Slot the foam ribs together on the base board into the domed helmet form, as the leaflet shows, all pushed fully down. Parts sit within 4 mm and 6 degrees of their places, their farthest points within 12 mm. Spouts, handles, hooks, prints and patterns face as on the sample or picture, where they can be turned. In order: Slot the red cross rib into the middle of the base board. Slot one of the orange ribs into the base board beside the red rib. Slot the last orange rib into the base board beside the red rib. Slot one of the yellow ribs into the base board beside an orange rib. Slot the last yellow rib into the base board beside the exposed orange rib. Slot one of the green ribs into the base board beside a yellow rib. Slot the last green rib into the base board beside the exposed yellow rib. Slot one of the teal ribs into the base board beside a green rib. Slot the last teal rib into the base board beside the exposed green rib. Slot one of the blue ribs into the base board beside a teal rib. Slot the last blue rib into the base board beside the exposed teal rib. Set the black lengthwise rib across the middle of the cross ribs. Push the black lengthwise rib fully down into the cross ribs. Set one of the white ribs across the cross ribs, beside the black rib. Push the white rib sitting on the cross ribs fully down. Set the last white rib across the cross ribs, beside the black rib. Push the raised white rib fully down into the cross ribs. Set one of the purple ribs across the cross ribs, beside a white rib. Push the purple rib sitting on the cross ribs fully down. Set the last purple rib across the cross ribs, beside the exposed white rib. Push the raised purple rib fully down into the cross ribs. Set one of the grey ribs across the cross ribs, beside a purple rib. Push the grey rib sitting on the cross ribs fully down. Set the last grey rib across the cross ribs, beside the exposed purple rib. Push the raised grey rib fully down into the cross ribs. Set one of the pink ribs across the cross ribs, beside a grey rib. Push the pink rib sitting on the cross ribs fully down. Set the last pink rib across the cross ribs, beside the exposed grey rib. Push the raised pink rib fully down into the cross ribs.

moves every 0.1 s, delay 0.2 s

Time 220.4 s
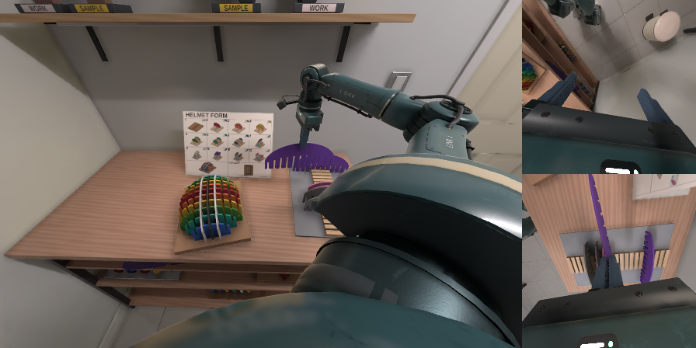C541 R532586384499600500480500598003e587542332 L400535212499600500429499429110e399516145 E455541

R474500492499481500500
R474500492500481500500
R474500491500481500500e488501509
R474499491500482500500
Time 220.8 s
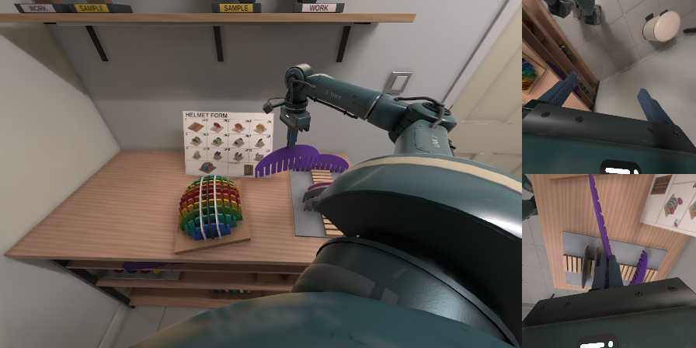C541 R522585381499600499456500590003e581544336 L400535212499600500429499429110e399516145 E455541

R474499492500482501500
R475500492500482500500
R474500492500482500500
R474500491500482500500
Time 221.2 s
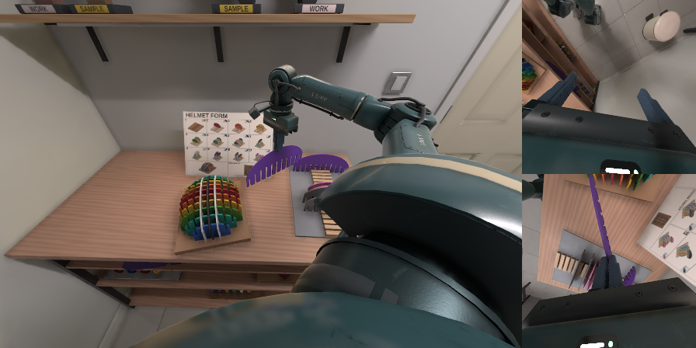C541 R511585377499600499434500575003e575545340 L400535212499600500429499429110e399516145 E455541

R474499491500482500500
R474499492500482500500
R474499492500481500500
R475500492500481500500
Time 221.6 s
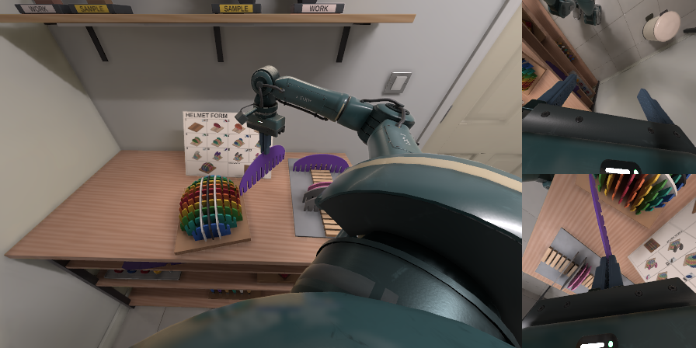C541 R499585373500600500414500552003e567547343 L400535212499600500429499429110e399516145 E455541

R475500491500482500500
R474500491500482500500e481500506
R474499492500482500500e480497506
R474499492500482500500e480499505
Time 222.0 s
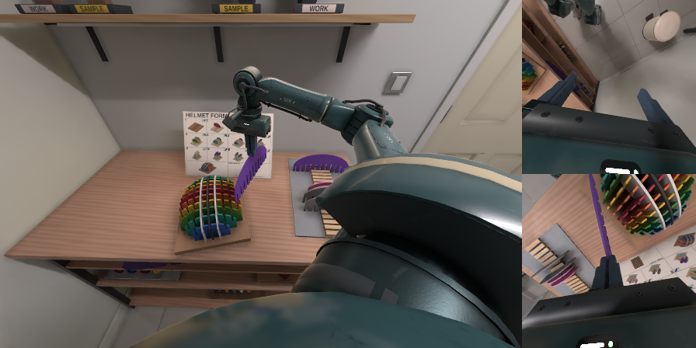C541 R488585369500600500403500526003e559548346 L400535212499600500429499429110e399516145 E455541

R474500491500481500500
R474500491500481500500
R474500492500482500500
R474499492500482500500
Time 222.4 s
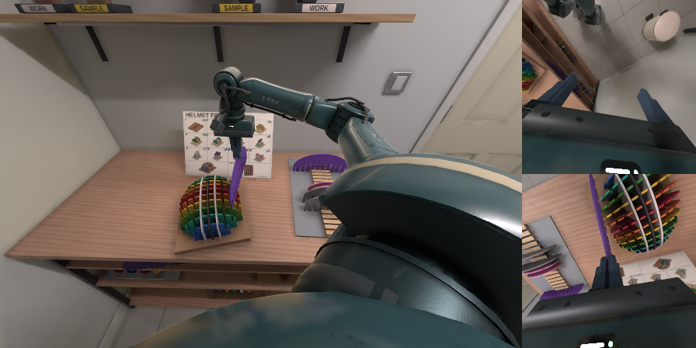C541 R478584366500600500400500502003e549548348 L400535212499600500429499429110e399516145 E455541

R474501491500484500500
R476504492500488500500
R482508494500494500500
R489511496500498501500
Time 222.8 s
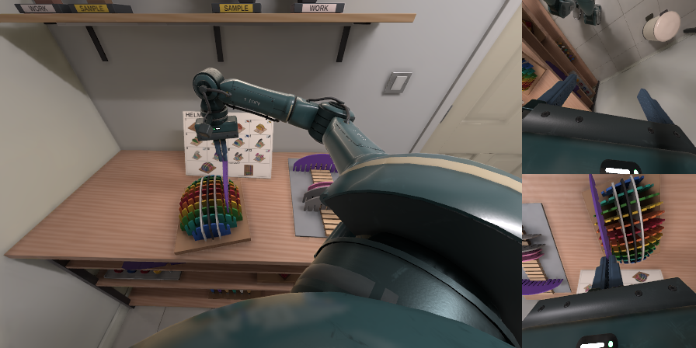C541 R467585362501600500402501479003e539548349 L400535212499600500429499429110e399516145 E455541

R496509498
R499504500
R500501500
R500501500
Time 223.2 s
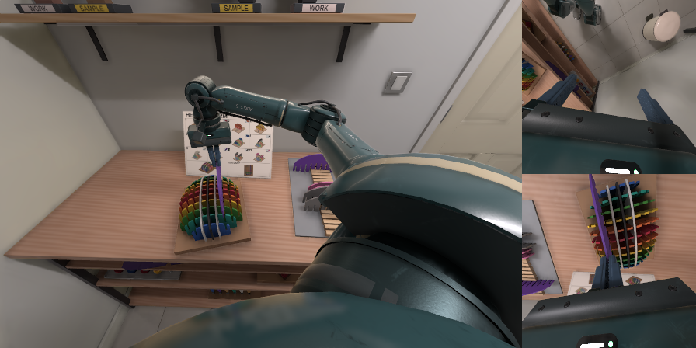C541 R464588361500600500403500477003e538550349 L400535212499600500429499429110e399516145 E455541

hold
hold
R500505499
R500509499
R500510499
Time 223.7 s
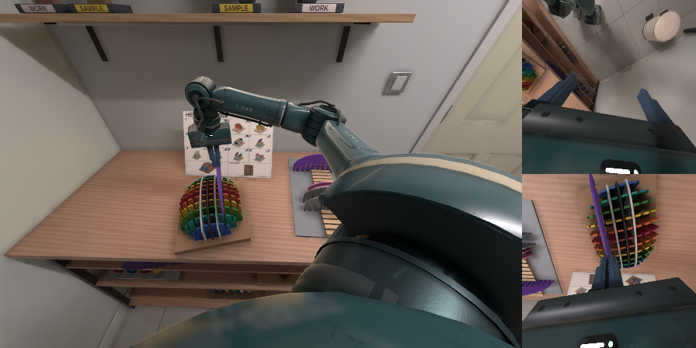C541 R464589361500600500403500477003e538550349 L400535212499600500429499429110e399516145 E455541

R500511500501500500500
R500516500
R501521500
R501528500
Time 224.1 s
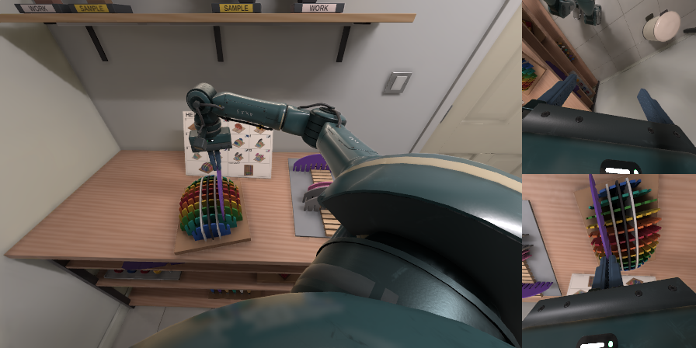C541 R464593361500600501403500477003e538552349 L400535212499600500429500429110e399516145 E455541

R501531500
R501529501
R501526501
R501528500
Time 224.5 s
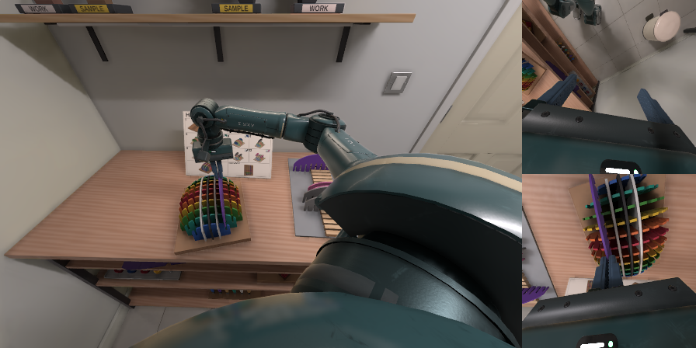C541 R464603361499600501403499478003e539556348 L400535212499600500429500429110e399516145 E455541

R501529501
R501516500
R501506499
hold
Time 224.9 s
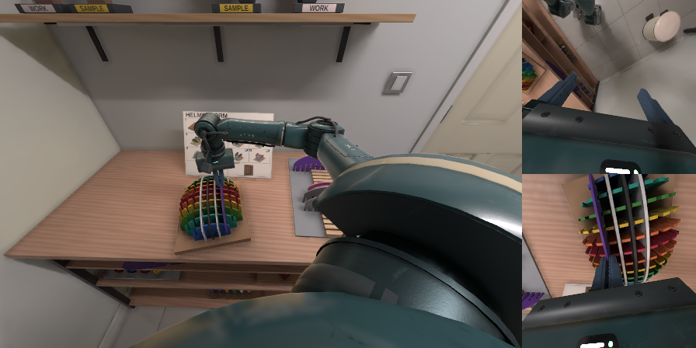C541 R464612361499600501403499478003e539559347 L400535212499600500429500429110e399516145 E455541

hold
hold
R501502499500500499510
hold
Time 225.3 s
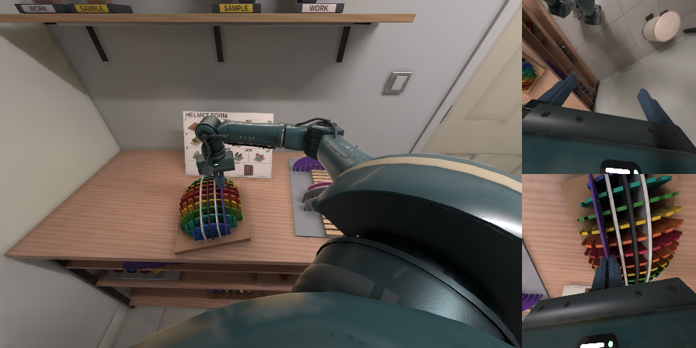C541 R464612361499600501403499478003e539559347 L400535212499600500429500429110e399516145 E455541

R500501500
hold
R500497500
R500488500
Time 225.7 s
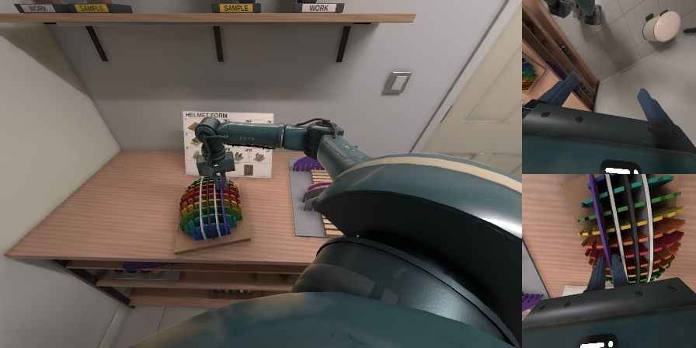C541 R464613361500600501403500478013e539559347 L400535212499600500429499429110e399516145 E455541

R501478500
R505481501
R510491502
R508502502
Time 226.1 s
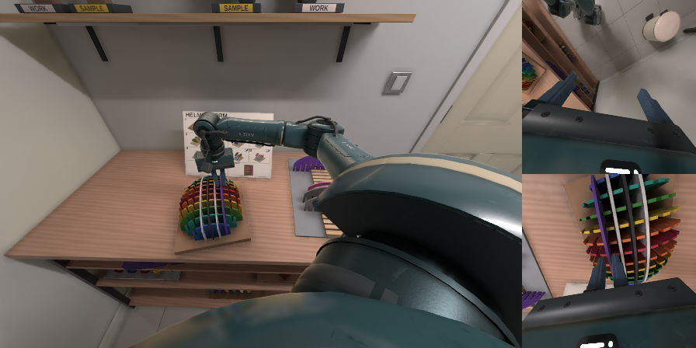C541 R465607361500600501403500478013e540556348 L400535212499600500429499429110e399516145 E455541

R503508501
R500512500
R501514500
R501515500
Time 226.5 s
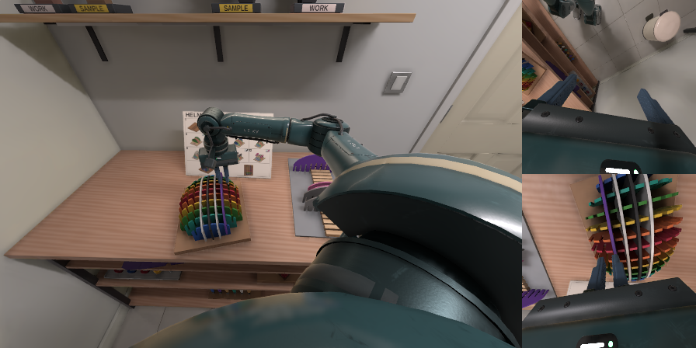C541 R467608362500600501403500478013e542557348 L400535212499600500429499429110e399516145 E455541

R501516500
R501517500
R501515500
R501509500
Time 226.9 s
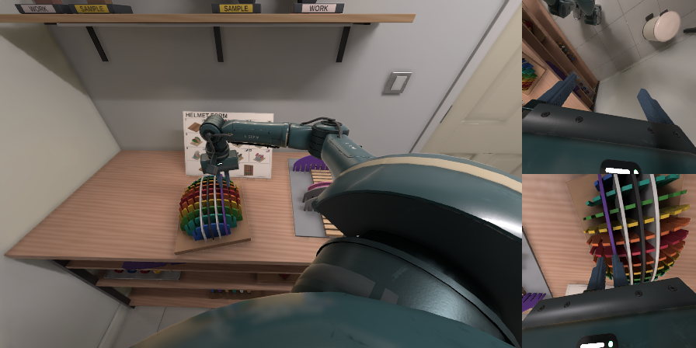C541 R467613362500600501403500478013e542559347 L400535212499600500429500429110e399516145 E455541

hold
hold
R501500500
R501493500
R500483500
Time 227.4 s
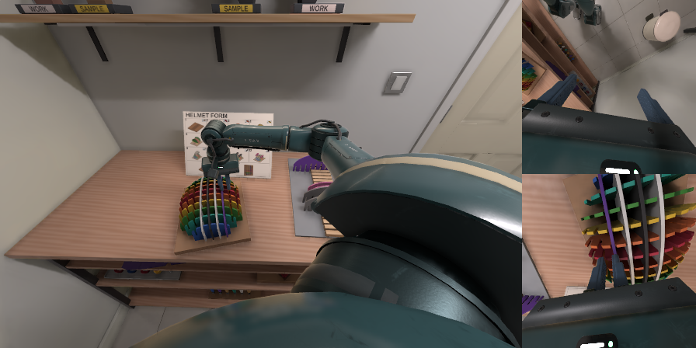C541 R467615362499600501403499478013e542560347 L400535212499600500429500429110e399516145 E455541

R499476500
R499480500
R500488500
R500494500
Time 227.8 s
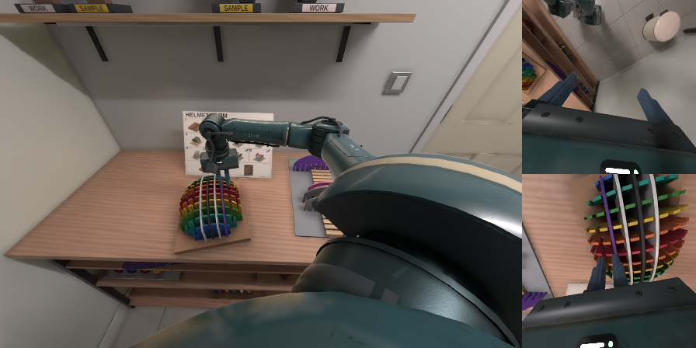C541 R467608362500600501403500478013e542557348 L400535212499600500429500429110e399516145 E455541

hold
hold
hold
hold
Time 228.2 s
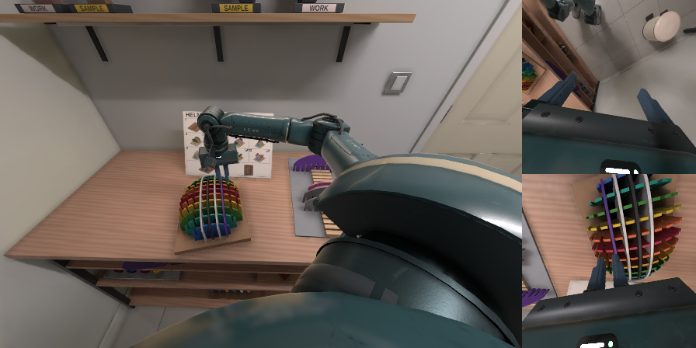C541 R467606362500600501403500478013e542556348 L400535212499600500429499429110e399516145 E455541

B497497505
B490491519
B481484535
B477481542
B481484535
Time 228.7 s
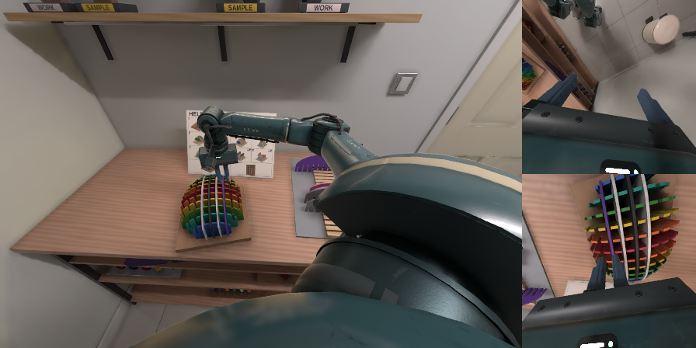C541 R468606362500600501403500478013e542556348 L400535212499600500429500429110e400516145 E455541

B490492518
hold
hold
hold
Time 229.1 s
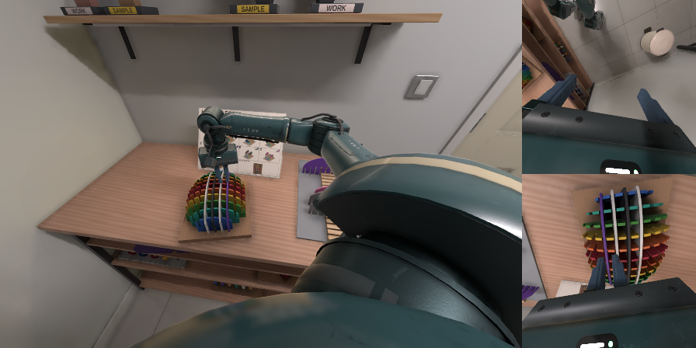C541 R467606362500600501403500478013e542556348 L400535212499600500429499429110e399516145 E455541

hold
hold
hold
R506500503500503500500
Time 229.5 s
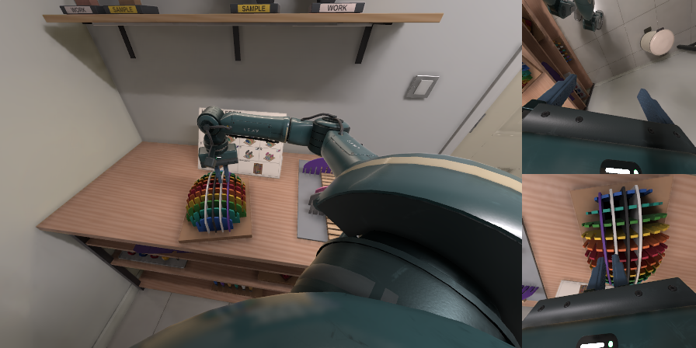C541 R467606362500600501403500478013e542556348 L400535212499600500429499429110e399516145 E455541

R514500506500507500500
R525500511500512500500
R532500514500516500500
R536500516500518500500
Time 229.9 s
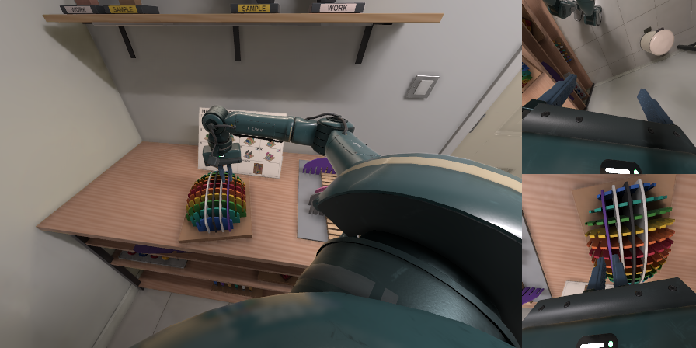C541 R473606364500600501401500487013e547556348 L400535212499600500429500429110e399516145 E455541

R536500516500519500500
R536501516500518500500
R537501517500518500500
R537500517500518500500
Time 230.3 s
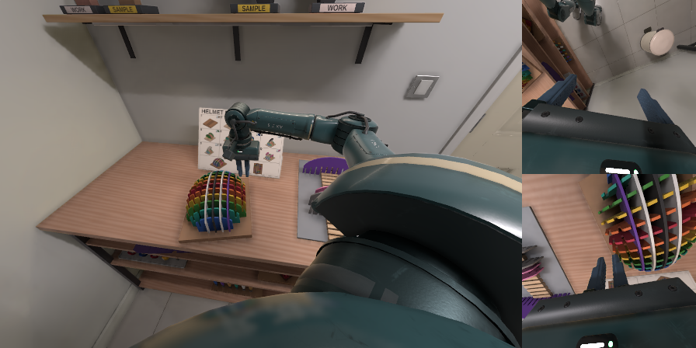C541 R488606371500600501401500514013e559554345 L400535212499600500429500429110e399516145 E455541

R537500516500519500500
R536500516500518500500
R535500516501518500500
R536500516501518500500
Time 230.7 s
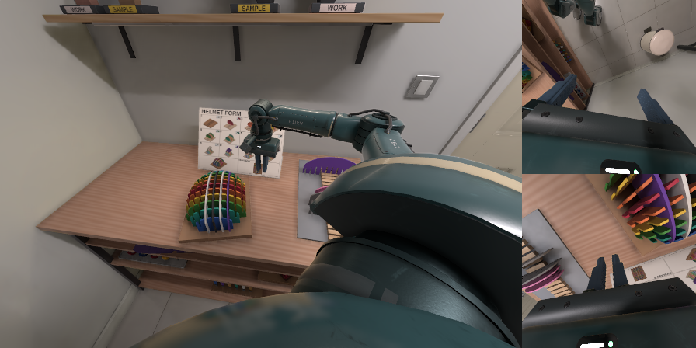C541 R505607380500600500410500544013e570551342 L400535212499600500429500429110e399516145 E455541

R536500516500518500500
R536500516500518500500
R536500516500518500500
R537500516500518500500
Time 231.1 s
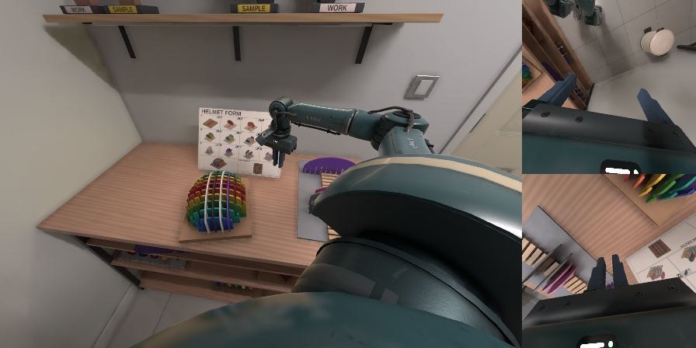C541 R519607386500600501423500563013e578549338 L400535212499600500429500429110e399516145 E455541

R536500516500518500500
R536501516500518499500
R536500516500518499500
R536500516501518500500
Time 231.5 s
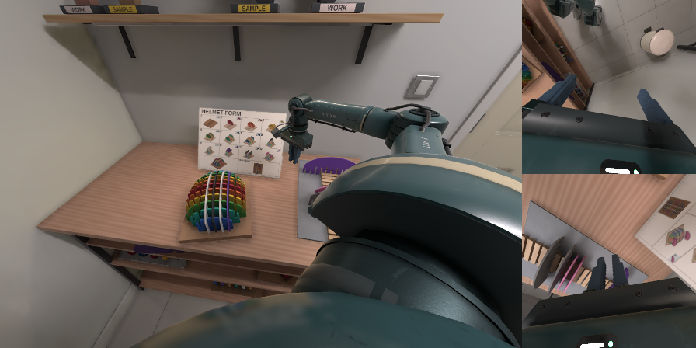C541 R534607393500600500442500582013e582546335 L400535212499600500429500429110e399516145 E455541

R537500516501518500500
R537500516500519500500
R535500515500518500500
R535500515501518500500
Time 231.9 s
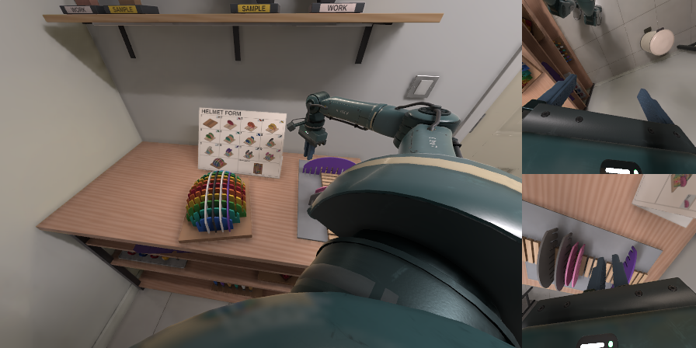C541 R549607400500600500467500594013e585545333 L400535212499600500429500429110e399516145 E455541

R536500516501518500500
R536500516500518500500
R536501516500518499500
R535501516500518499500
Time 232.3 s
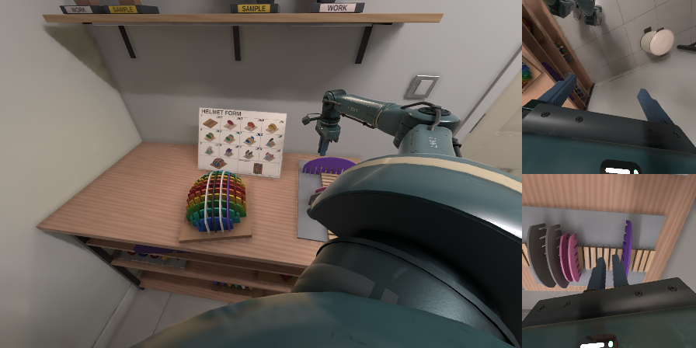C541 R565607407499600500493500600013e584546334 L400535212499600500429500429110e399516145 E455541

R534502514500516500500
R527507511500510500500
R520511508
R510510505
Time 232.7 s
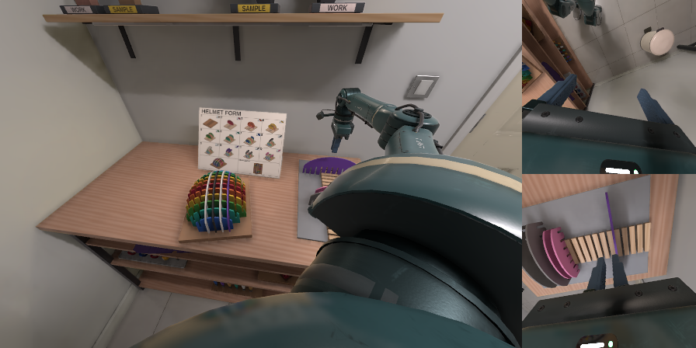C541 R579609413499600499516501599013e577549338 L400535212499600500429500429110e399516145 E455541

R504506502
R500503500
R500502500
hold
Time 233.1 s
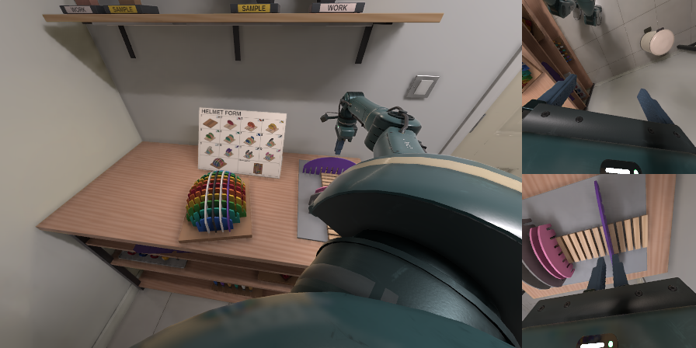C541 R581612414500600499516501599013e574550340 L400535212499600500429500429110e399516145 E455541

hold
R500500500
hold
R501501500
R501505501502500500500
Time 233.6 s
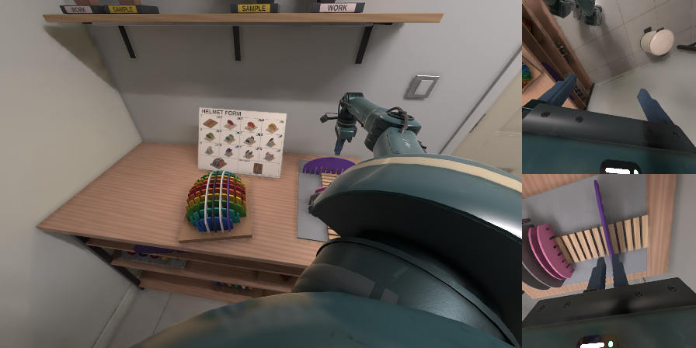C541 R581612414500600500516500599013e574550340 L400535212499600500429499429110e399516145 E455541

R501509502503500501500
R502512501
R501513501502500500500
R500514501
